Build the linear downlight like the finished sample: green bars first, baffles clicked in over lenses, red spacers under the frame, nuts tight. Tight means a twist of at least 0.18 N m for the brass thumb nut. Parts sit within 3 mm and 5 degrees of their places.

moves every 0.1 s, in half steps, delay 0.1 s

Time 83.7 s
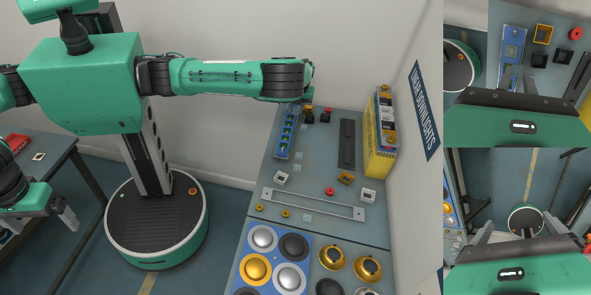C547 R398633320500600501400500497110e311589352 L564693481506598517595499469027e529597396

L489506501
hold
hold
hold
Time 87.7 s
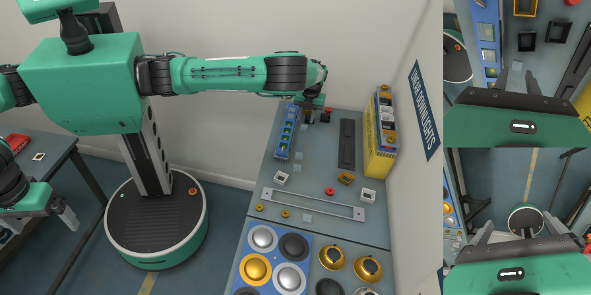C547 R399633320500600501400500497110e311589352 L574697470500600500591500459038e532596401

L500534500
L499540502
L498534501
L498520501
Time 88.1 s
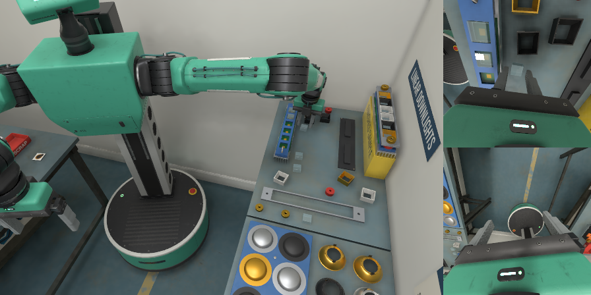C547 R399633320500600501400500497110e311589352 L574704470500600500591500458038e533598403

hold
hold
hold
L499498502498502499485
hold
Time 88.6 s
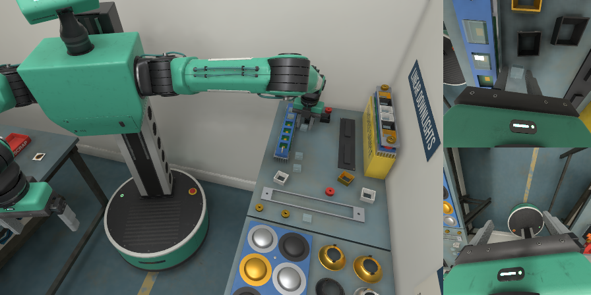C547 R398633320500600501400500497110e311589352 L574706469500600500591500458038e534599403

L498498501500500500500
L498498501
L498492501
L498482501
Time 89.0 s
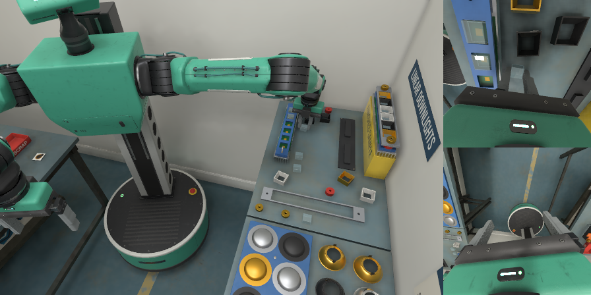C547 R399633320500600501400500497110e311589352 L574706469500600500591500458027e534599403

L497462503e490482491
L493440502
L476430503500494500500
L453434505500490500500
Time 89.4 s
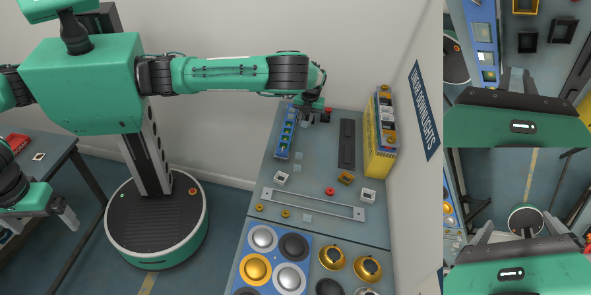C547 R399633320500600501400500497110e311589352 L574699470500600500591500458027e532596402

L436460506500486500500
L431498507500486500500
L444524507499490502500
L467528505
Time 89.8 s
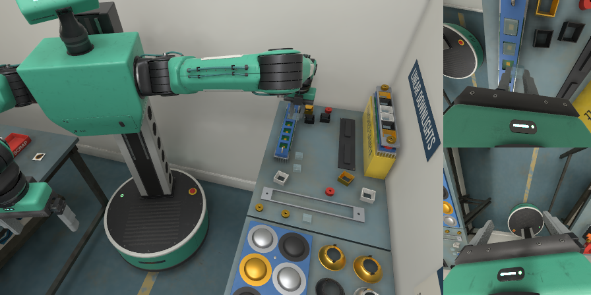C547 R398633320500600501400500497110e311589352 L562691470501600500594500466027e528592397

L484520504
hold
hold
hold
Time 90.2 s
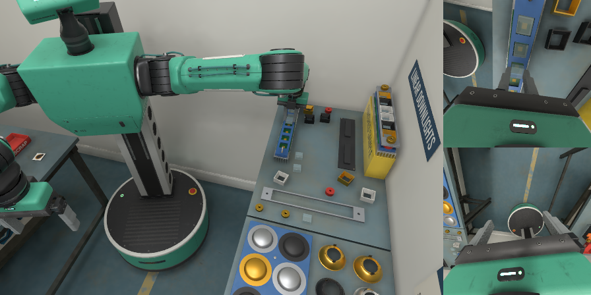C547 R399633320500600501400500497110e311589352 L558696471500600500595500468027e529593397

hold
hold
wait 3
L498504501501498498500
L498512501
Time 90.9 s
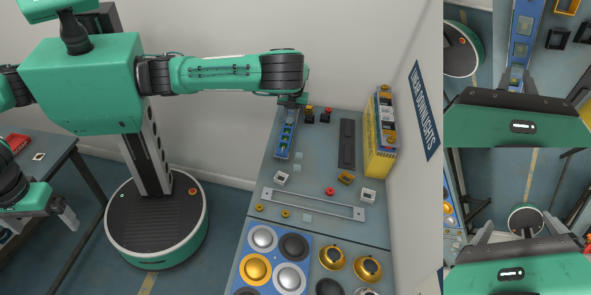C547 R398633320500600501400500497110e311589352 L558696471500600500595500468027e529592397

L498516501
L499514502
L499510502
L498508501
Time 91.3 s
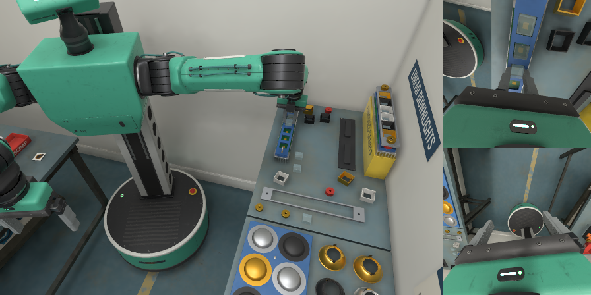C547 R399633320500600501400500497110e311589352 L558699471500600500595500469027e529593398

hold
L498500501
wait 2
L498498501500500500511
hold
